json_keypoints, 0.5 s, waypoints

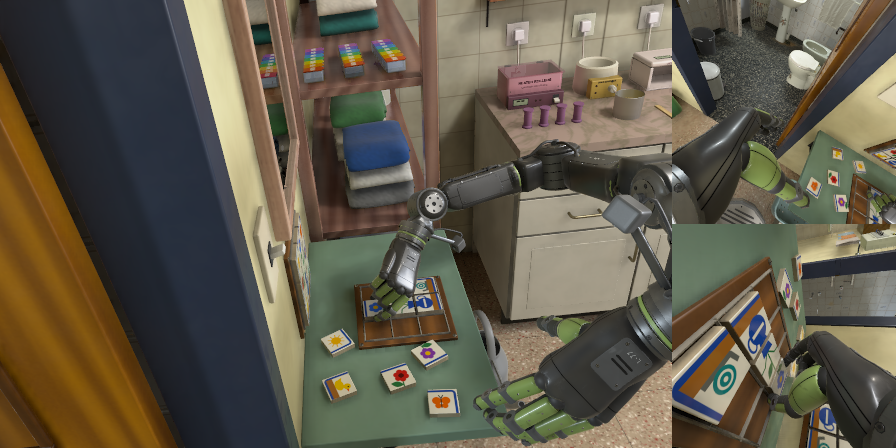R 484 -378 22, 67 -6 -74, 9 100 0, 28, tips 14 16 124, 15 74 125, 7 45 63, -10 43 56, -22 42 50. L 389 38 285, 29 -69 -66, -77 -58 27, 96, tips 15 12 123, 21 -106 124, 4 -106 125, -13 -107 122, -28 -104 102. Base. Camera 574 415 738, -3 -84 -54, -99 12 -12
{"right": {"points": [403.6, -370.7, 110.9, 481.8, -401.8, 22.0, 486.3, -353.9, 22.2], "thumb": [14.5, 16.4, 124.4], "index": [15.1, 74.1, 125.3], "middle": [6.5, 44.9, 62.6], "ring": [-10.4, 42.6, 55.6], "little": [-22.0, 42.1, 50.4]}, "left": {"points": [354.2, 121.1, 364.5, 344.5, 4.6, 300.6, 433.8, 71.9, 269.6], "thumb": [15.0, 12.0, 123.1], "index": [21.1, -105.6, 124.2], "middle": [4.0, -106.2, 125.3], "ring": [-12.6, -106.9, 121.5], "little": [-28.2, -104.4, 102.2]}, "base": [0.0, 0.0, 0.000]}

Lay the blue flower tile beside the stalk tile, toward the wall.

{"right": {"points": [403.8, -371.7, 108.7, 482.0, -402.2, 19.8, 486.4, -355.6, 20.0], "thumb": [14.1, 15.5, 124.4], "index": [14.8, 75.4, 125.3], "middle": [6.6, 44.9, 62.5], "ring": [-10.2, 42.5, 55.8], "little": [-21.5, 41.7, 51.2]}, "left": {"points": [354.2, 121.1, 364.4, 344.7, 4.6, 300.5, 433.9, 71.9, 269.6]}}
